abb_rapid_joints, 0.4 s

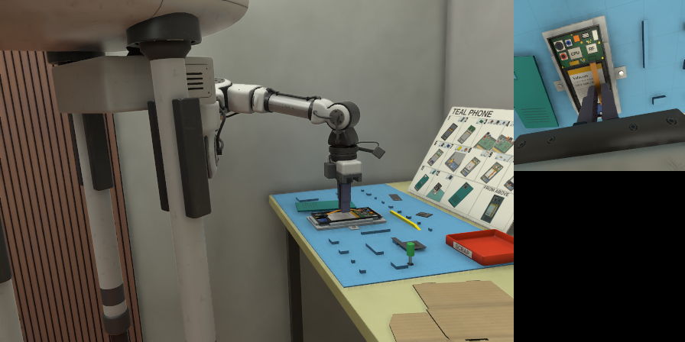R joints -45 106 91 127 -102 -80 -44, 600 -124 45, 0 0 -100, -60 -80 -1, 8. Torso joints 600. Base. Camera -228 -652 346, 69 69 -20, 70 -72 -6
MoveAbsJ [-45.2,106.3,91.2,127.4,-102.2,-79.5,-44.3], vmax, fine, tool0;
g_MoveTo 8.0;
Set_torso [599.8];
Set_base [0.0,0.0,0.0];

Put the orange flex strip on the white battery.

MoveAbsJ [-44.9,105.0,93.3,127.7,-99.8,-78.5,-44.8], vmax, fine, tool0;
g_MoveTo 7.0;
